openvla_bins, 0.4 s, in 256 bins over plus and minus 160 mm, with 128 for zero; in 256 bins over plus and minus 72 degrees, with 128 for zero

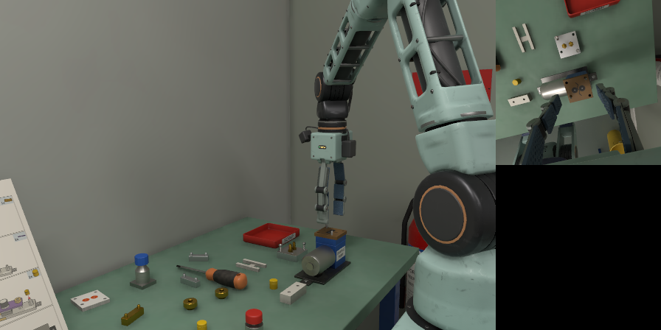R 191 105 1010, 2 99 16, 59 -14 80, 72. Base. Camera 402, -2 -99 -16

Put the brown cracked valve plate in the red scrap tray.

129 149 131 128 128 128 133 128 128 128
